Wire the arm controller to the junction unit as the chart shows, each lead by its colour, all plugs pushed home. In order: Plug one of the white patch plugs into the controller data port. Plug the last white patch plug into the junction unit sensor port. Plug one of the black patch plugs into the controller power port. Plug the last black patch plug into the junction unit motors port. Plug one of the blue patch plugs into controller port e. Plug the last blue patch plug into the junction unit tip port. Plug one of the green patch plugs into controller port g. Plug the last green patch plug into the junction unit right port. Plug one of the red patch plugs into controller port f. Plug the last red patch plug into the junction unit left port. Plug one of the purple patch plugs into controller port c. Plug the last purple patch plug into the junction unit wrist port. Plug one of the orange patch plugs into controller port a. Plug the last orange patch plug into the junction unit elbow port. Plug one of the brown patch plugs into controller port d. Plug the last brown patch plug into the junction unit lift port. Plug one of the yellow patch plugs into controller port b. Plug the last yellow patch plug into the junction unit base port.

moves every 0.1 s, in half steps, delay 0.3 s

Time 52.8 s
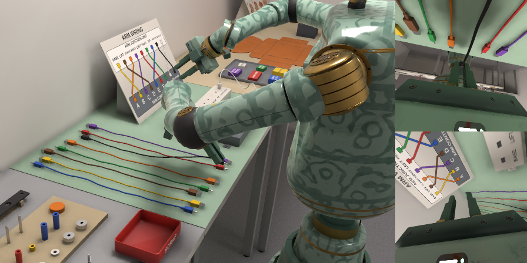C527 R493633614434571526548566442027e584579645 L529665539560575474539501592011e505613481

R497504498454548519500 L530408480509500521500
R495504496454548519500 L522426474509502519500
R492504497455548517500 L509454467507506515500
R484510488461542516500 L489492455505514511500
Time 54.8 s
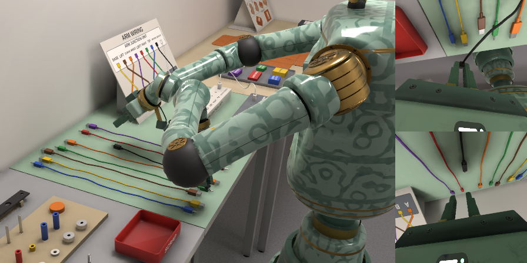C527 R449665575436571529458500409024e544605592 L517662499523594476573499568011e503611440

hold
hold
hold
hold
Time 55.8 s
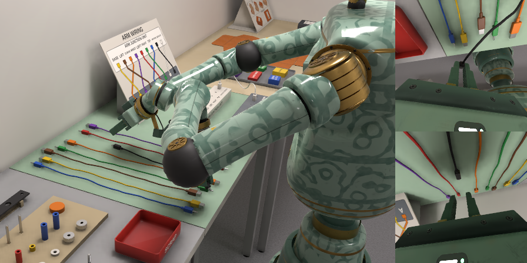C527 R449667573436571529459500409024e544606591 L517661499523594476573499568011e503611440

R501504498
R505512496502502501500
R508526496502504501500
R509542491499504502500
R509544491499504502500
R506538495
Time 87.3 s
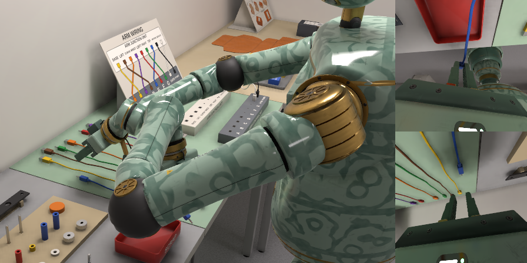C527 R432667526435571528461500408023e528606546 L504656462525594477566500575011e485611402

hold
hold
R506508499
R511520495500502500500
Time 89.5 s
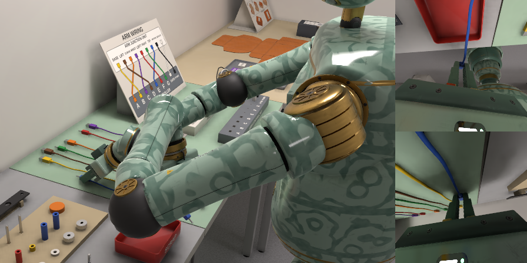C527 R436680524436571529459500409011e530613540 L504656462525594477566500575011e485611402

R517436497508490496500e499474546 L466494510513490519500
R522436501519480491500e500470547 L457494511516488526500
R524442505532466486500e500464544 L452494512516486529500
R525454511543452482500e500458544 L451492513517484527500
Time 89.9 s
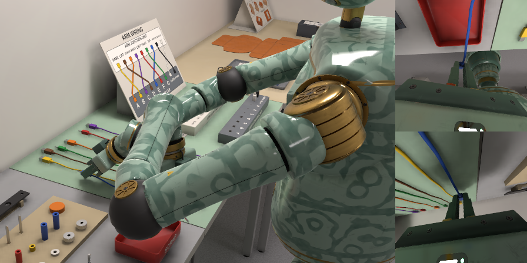C527 R437674523435571529461501408011e530610545 L501656463521596481564501577011e485611401

R524462515551444478500 L451492513519484529500
R525468516555440476500 L451492513518486530500
R525470516557438477500 L452490512518486530500
R524470518557438477500 L451490513516484529500
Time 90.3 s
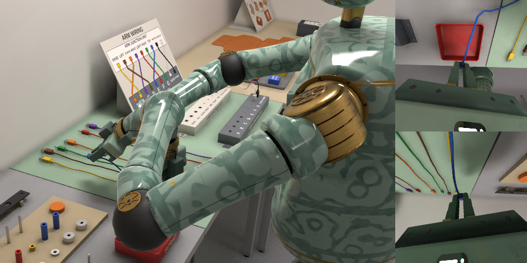C527 R443661525434570528492530405011e530600558 L489654466500600497553503585011e488614396

R524470518558438475500e502442528 L454490516516486529500
R526470519558438475500e503438527 L465488521516490526500
R528472523558440475500 L476488527514492525500
R531472532558440475500 L487488538511494523500
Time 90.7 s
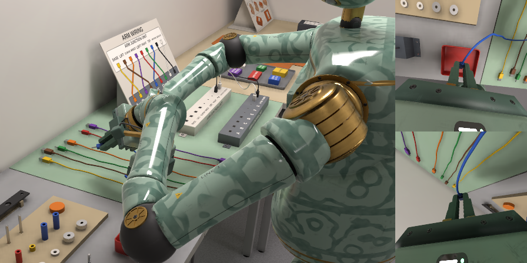C527 R449654529433570526540563434011e531589566 L477652469477597508542502591011e491618394

R532472538558438475500 L500488544509498519500
R533474544558438475500 L506486549507500518500
R533476546557440477500e523438527 L508486550507500518500
R535476548557440477500e527440527 L509486549507500518500
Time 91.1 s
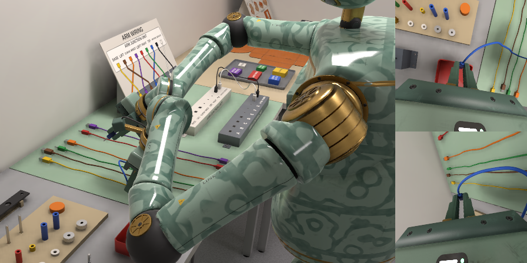C527 R455648535434570526571570492011e534577573 L473650476460591515537501593011e493622399

R535474548557440477500e534460532 L509486549508500516500
R535476548558440478500e538472536 L509486549508500516500
R533478546555442479500e543486539 L509484549507500518500
R529478538549452481500e540492534 L507484548505500516500
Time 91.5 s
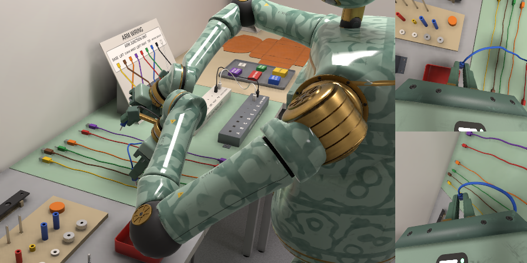C527 R461643544434571525572551546011e538567578 L474647486450585519537501593011e493624406

R524482532538462486500e535500530 L507486545507500515500e506508542
R513490519524474491500e525502521 L507488538505502514500e506508532
R507494510514486495500 L506492526505502511500
L504494515
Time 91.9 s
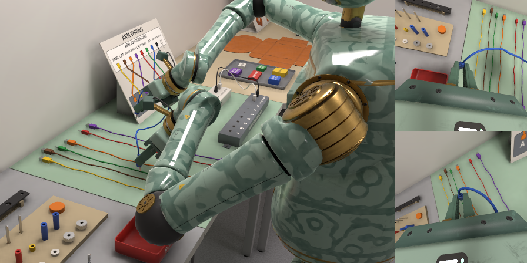C527 R469638554434571526548513587011e547563586 L476644497440577523536501593011e494625416

L502498507500500503500
hold
hold
hold
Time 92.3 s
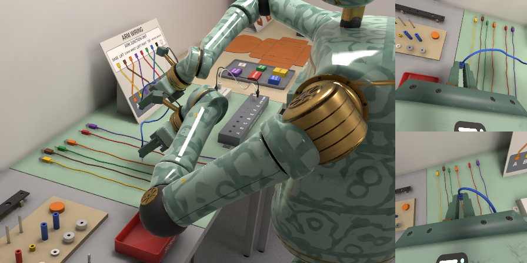C527 R471637557434571526536500593011e551563589 L477642503434571526537500593011e495626422

hold
hold
B500499500
B500496500
B499491500
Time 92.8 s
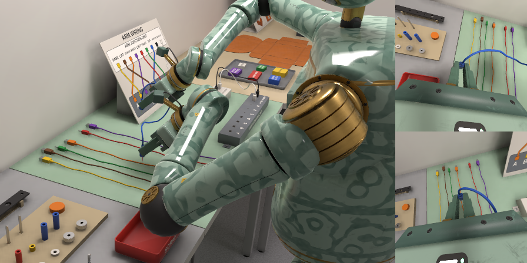C527 R471637557434571526536500593011e551563589 L477642503434571526537501593011e495626422

B498485500
B498480500
B498475500
B497471500
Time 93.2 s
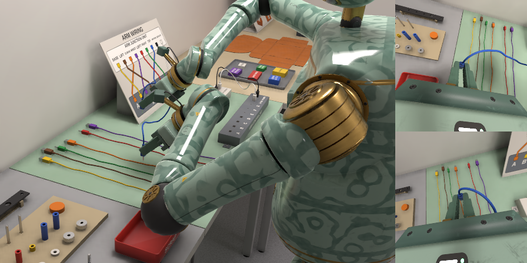C527 R471637558434571526536500593011e551563590 L477642505434571526537501593011e496626424

B496467500
B496462500
B496458500
B496456500
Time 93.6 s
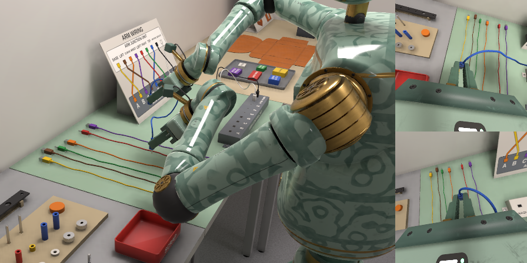C527 R477637570434571526536500593011e558563603 L483642516434571526537501593011e503626437

B495453500
B495450500
B495447500
B494446500
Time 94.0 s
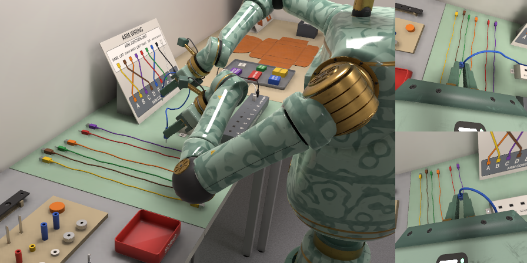C527 R486637587434571526536500593011e567563621 L492642534434571525537501593011e511626455

B494444500
L501498498 B494443500
B494444499
B494443499
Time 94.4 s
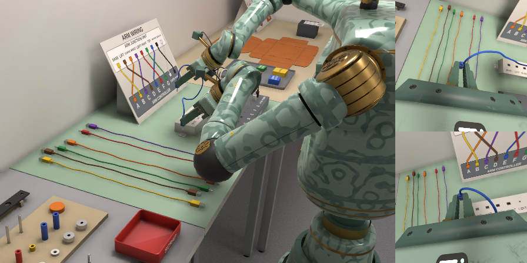C527 R495637605434571526536500593011e575563637 L501642552434571525537501593011e520626471

B494444500
B495445500
B495446500
B495448500
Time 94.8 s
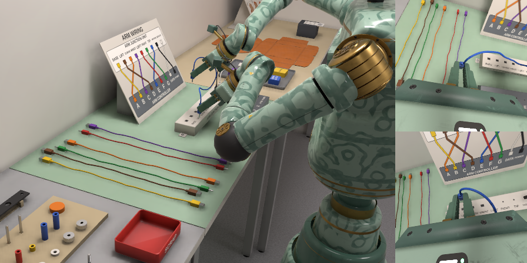C527 R507637628434571526537500593011e587563660 L513642575434571526537501593011e531626494

B495450500
B495453500
B495457500
B496460500
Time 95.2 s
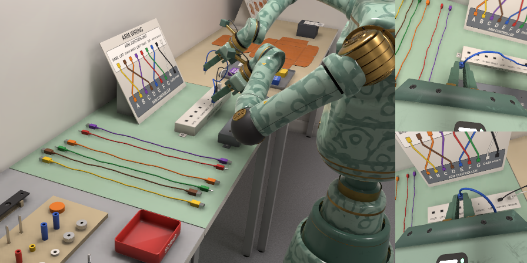C527 R519637652434571526537500593011e600563687 L525642599434571526537501593011e544626520

B497464500
B497469500
B497473500
B497477500
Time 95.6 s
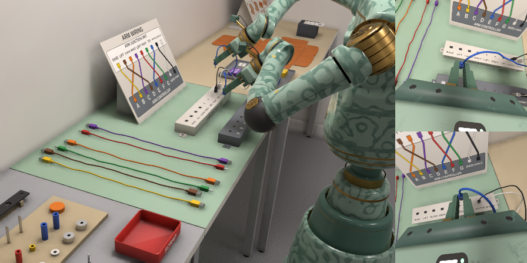C527 R528637669434571526537500593011e609563703 L534642616434571526537501593011e553626537

B498482500
B499487500
B499492500
hold
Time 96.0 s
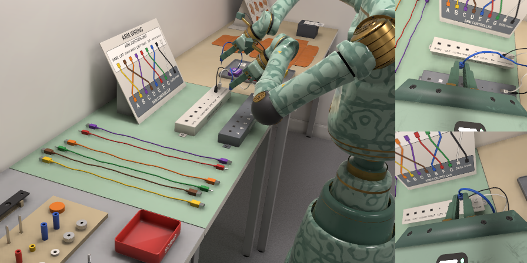C527 R533637679434571526537500593011e613563710 L539642625434571526537501593011e557626544

hold
hold
hold
hold
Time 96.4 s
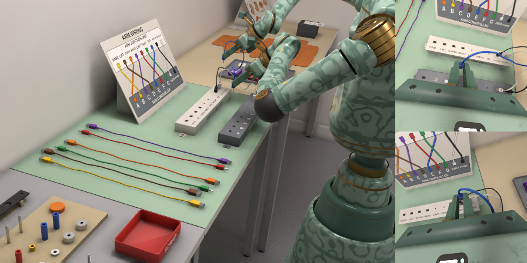C527 R534637682434571526537500593011e614563714 L541642629434571526537501593011e559626548

hold
R502500501 L503500500
R507506508 L512510507
R515514513 L524520515
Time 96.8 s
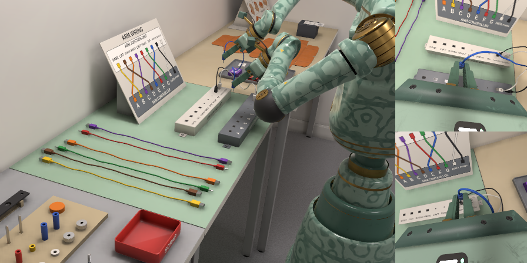C527 R534637682434571526537500593011e614563714 L540642629434571526537501593011e558626548

R523524522 L538536526502500501500
R528528530e536538529 L549552531502498501500
R524526528e536540526 L543558526
R517518520 L529554518
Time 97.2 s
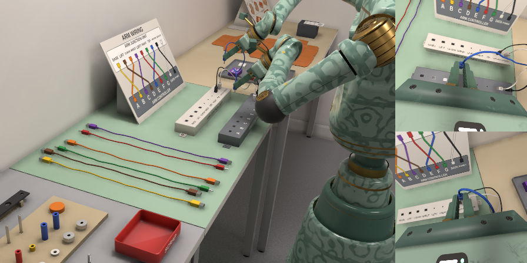C527 R536639683434571526537500593011e616564715 L543644630434571526537501593011e560627549

R509508509 L512542507
L504526501
L501510498
hold
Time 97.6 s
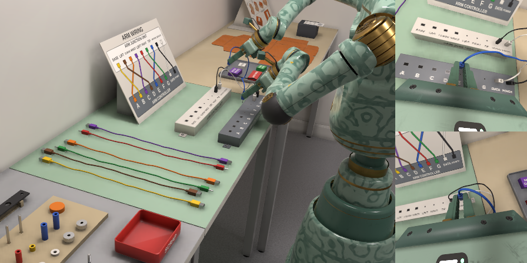C527 R541644689434571526537500593011e623571720 L552658636433570525536501593011e565631554

hold
hold
L500500500
L502502501
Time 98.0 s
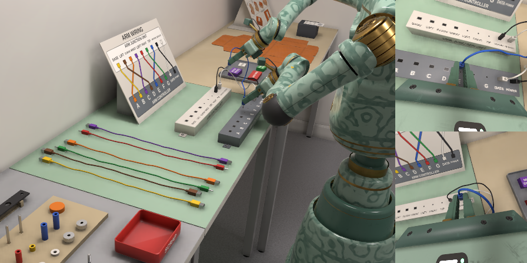C527 R541644689434571526537500593011e623571720 L552660636434570526536500593011e565631553

L506506502
L508508503
L508508503
L506508502503500500500
L506508502
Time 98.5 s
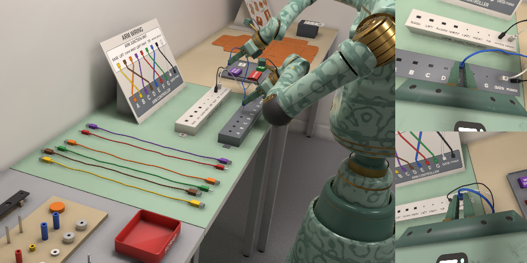C527 R541644689434571526537500593011e623571720 L553661637433570526536500593011e566631554

L504508501
L503510500
L501510498
L501510498
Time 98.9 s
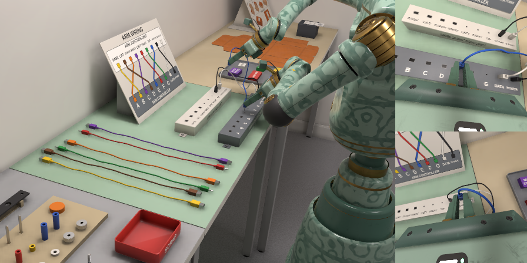C527 R541644689434571526537500593011e623571720 L554663637434570526536499593011e566632554

L500510500
L500510500
L500512500
L500514500
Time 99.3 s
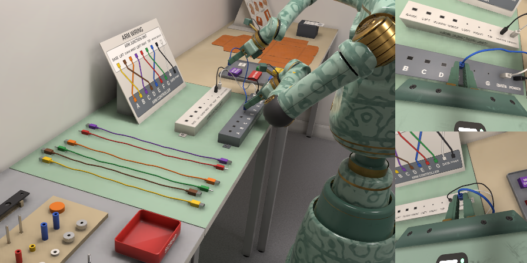C527 R541644689434571526537500593011e623571720 L554665637434570527536499593011e566632554

L500514500
L500516500
R500500500 L500518500
L500518500
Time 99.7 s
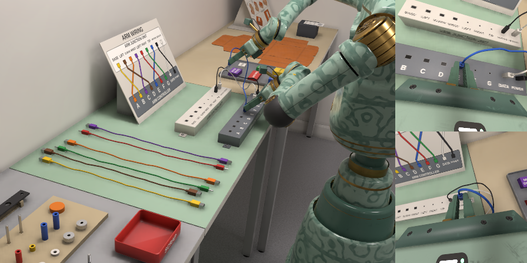C527 R541644689434571526537500593011e623570720 L554667637433569527536499593011e566632554

L500500500500500500500
L499500502500500497500
hold
L500500500500500500500
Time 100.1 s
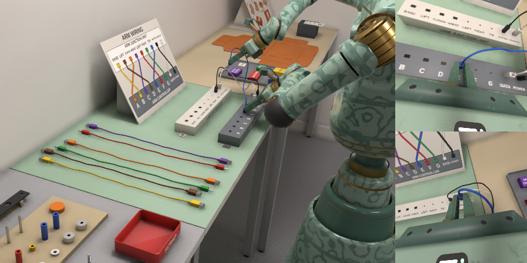C527 R541644689434571526537500593011e623571720 L554668637432569527536499593011e567632554

hold
hold
L500500500500500500515
L499500502498500499512
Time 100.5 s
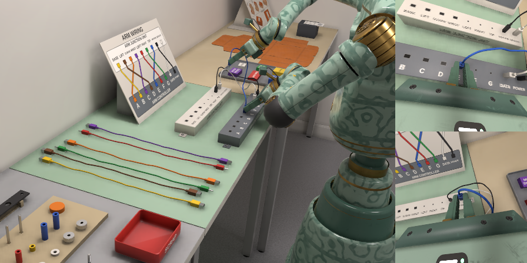C527 R541644689434571526537500593011e623571720 L554668637433569526536499593011e567632554

hold
hold
hold
hold
L500500500
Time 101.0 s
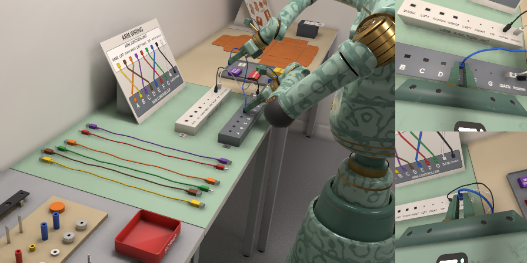C527 R541644689434571526537500593011e623571720 L554668637433570526536500593011e567632554

L503498500
L504496498
L508488496
L513478492
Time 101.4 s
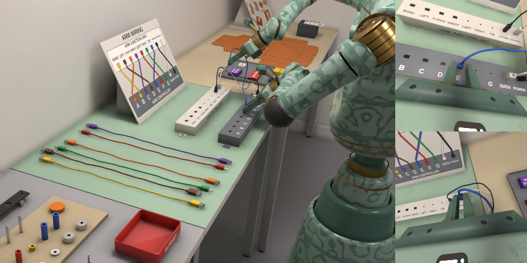C527 R541644689434571526537500593011e623571720 L554668637433570526536500593023e567632554

L517460487498500493500
L519444481495500486500
L513434472491502476500
L504428464485500467500
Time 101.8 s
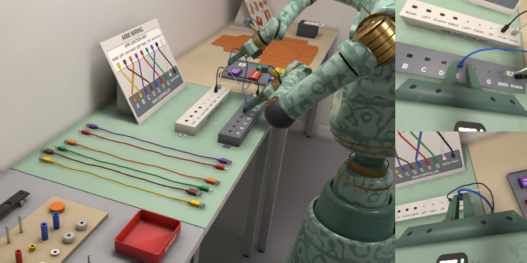C527 R541644689434571526537500593011e623571720 L556665636434571526536500593023e568634553

L497440460485500467500e548528523
R500498497 L492460464490502473500e479484502
R498498496 L490472463491500479500e411434477
R494498491 L486474455489498477500e400416464
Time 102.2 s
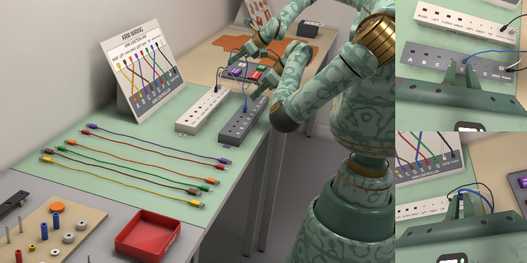C527 R541644689434571526537500593011e623570720 L558650629451585520537500593023e575638555

R485496477 L482478437487498471500e410412444
R475494459 L476482421486498465500e423412422
R461492442 L472482413486500465500e442416413
R454496431 L473482416486500465500e460426416
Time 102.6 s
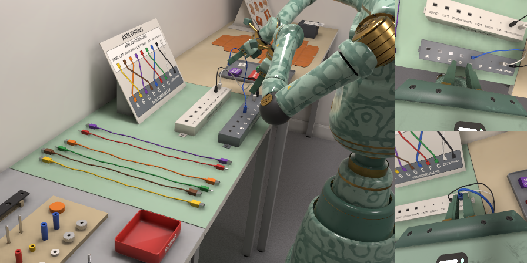C527 R540644688434571526537500593011e622570719 L556644621464592515537500593023e561627551

R457516441 L478484429488498469500e476446431
R462538460500498503500 L481488444492498477500
R471556482 L490492466495500486500
R481566496 L497496483496500492500
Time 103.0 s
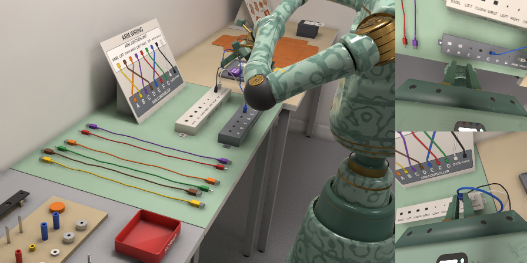C527 R531644675434571526537500593011e607571709 L549641602491600503537500593023e547608530

R492558501 L498498493
R499542502500500500500
R502522501
R502510501
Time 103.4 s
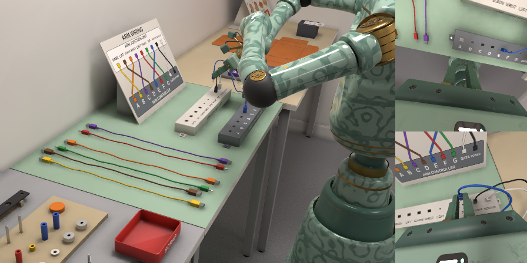C527 R525655671434570526536500593011e603579704 L548639595500600500536500593023e547605525

hold
hold
hold
R501500498
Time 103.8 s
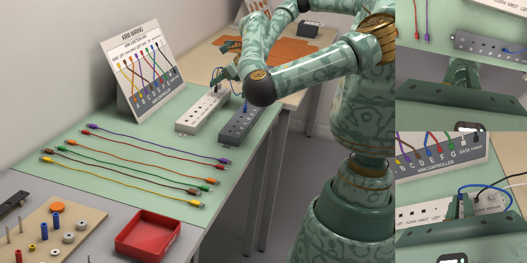C527 R525661671434570526536500593011e602583703 L547639595501600500536500593023e547605525

R502504497
R505506494
R505506494
R505508494
R505508494
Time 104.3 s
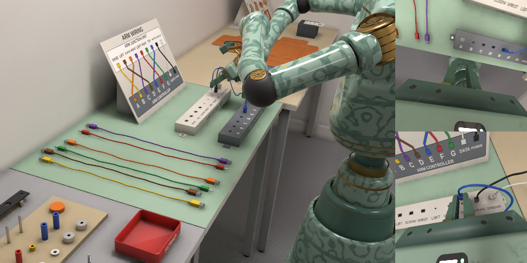C527 R525662671434570526536500593011e602584703 L547639595501600500536500593023e547605525

R504508495
R502510497
R501510498
R501510498
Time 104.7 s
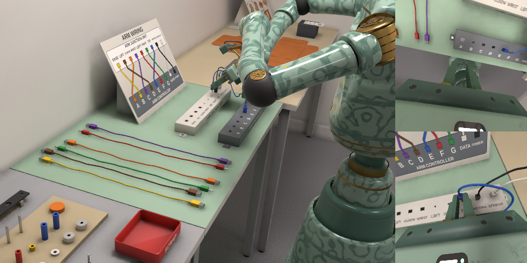C527 R526664670434570526536500593011e602586702 L547639595501600500536500593023e547605525

R501510498
R500510500
R500510500
R500512500
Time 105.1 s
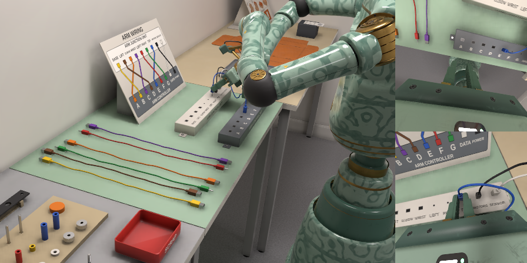C527 R526666669434570526536500593011e602587701 L547639595501600500536500593023e547605525

R500514500
R500514500
R500516500
R500518500
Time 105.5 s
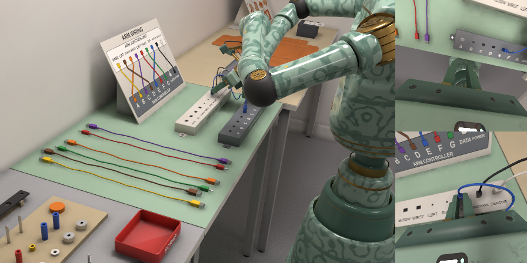C527 R526668669433570526536500593011e601588701 L547639595501600500536500593023e547605525

R500518500
R502522501
R500500500500500497500
hold
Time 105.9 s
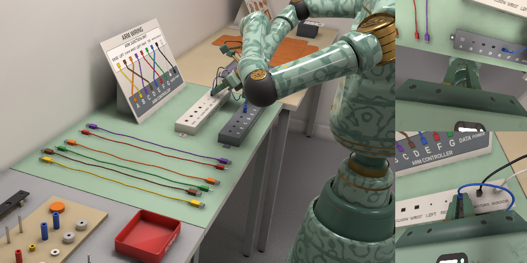C527 R526669669433569526536500593011e601590700 L548639595501600500536500593023e547605525

hold
hold
hold
hold
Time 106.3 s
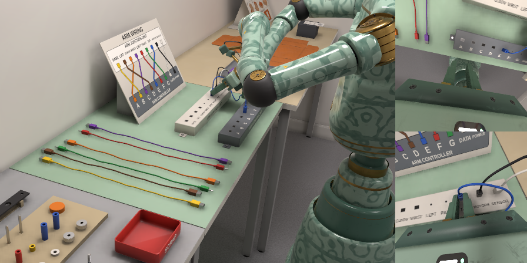C527 R526669669434570526536499593011e601589700 L547640595501600500536500593023e547605525

R500502500500500500514
R500502500498500499512
hold
hold
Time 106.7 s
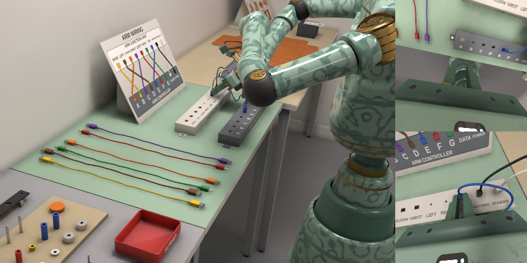C527 R526669669433570526536499593011e601590700 L547639595501600500536500593023e547605525

R503496500
R503494500
R506490499
R514480495
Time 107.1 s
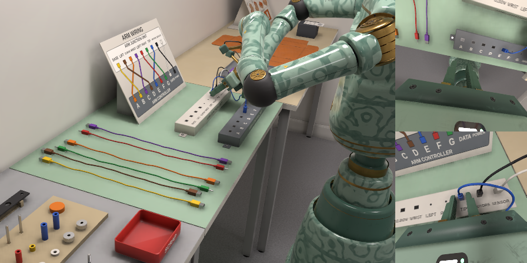C527 R526670669434570526536500593023e601589700 L547639595501600500536500593023e547605525

R521462495
R523442502
R525428513 L503500500
R527416524 L506500502498500499500
